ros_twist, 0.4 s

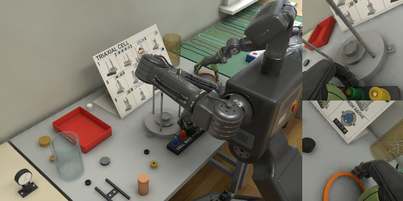R 450 -338 16, 2 1 -100, 94 34 2, 96, tips 16 -13 122, 23 101 125, 4 101 124, -13 112 119, -28 110 99. L 261 52 38, 1 -1 -100, -87 -50 -1, 27, tips 14 -26 124, 24 -69 125, 6 -68 125, -10 -42 57, -22 -41 52. Base. Camera -288 909 965, 53 -59 -62, -74 -67 1

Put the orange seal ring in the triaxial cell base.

right_twist: {linear: {x: 0.000, y: 0.003, z: 0.034}, angular: {x: 0.00, y: 0.00, z: 0.00}}
right_gripper: {position: 0.083}
right_thumb: {thumb_x: 0.000, thumb_y: 0.006, thumb_z: 0.002}
right_index: {index_x: 0.000, index_y: 0.000, index_z: 0.000}
right_middle: {middle_x: 0.000, middle_y: -0.008, middle_z: 0.001}
right_ring: {ring_x: 0.000, ring_y: 0.000, ring_z: 0.000}
right_little: {little_x: 0.000, little_y: 0.000, little_z: 0.000}
left_twist: {linear: {x: 0.004, y: -0.008, z: 0.115}, angular: {x: 0.00, y: 0.00, z: 0.00}}
left_gripper: {position: 0.034}
left_thumb: {thumb_x: 0.000, thumb_y: -0.003, thumb_z: 0.001}
left_index: {index_x: 0.000, index_y: 0.003, index_z: 0.000}
left_middle: {middle_x: 0.000, middle_y: 0.003, middle_z: 0.000}
left_ring: {ring_x: 0.000, ring_y: 0.000, ring_z: 0.012}
left_little: {little_x: 0.002, little_y: 0.005, little_z: 0.014}
cmd_vel: {linear: {x: 0.000, y: 0.000}, angular: {z: 0.000}}
